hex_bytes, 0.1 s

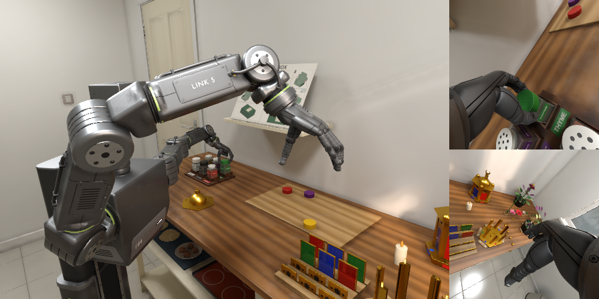R 152 192 534, 0 100 0, 96 0 -28, 81, tips 13 -10 103, 18 89 104, 3 90 105, -11 90 102, -24 88 86. L -24 539 1565, 0 100 -1, -98 0 -22, 42, tips 13 -11 105, 20 -64 106, 5 -66 106, -9 -36 47, -18 -35 43. Base. Camera 1491, -1 29 96, 100 5 0

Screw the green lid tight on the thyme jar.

8008008008008008000008008008008008008008008008008008008008008008008048018018087F861A758800800800800800800800800800800800800800800800800800800
